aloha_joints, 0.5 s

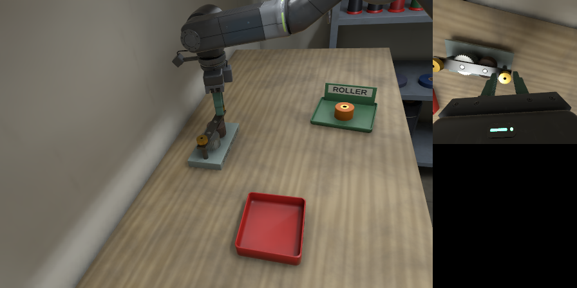R joints -1 63 36 0 81 163, 770 -49 88, 0 0 -100, 32 -95 0, 35. Torso joints 415. Base. Camera 461 625 526, 36 -71 -61, -93 -35 -14
[-0.024, 1.093, 0.633, -0.003, 1.417, 2.841, 0.32, 0.415, 0.000, 0.000, 0.000]

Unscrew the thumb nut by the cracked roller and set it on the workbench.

[-0.025, 1.092, 0.634, -0.003, 1.416, 2.632, 0.00, 0.415, 0.000, 0.000, 0.000]
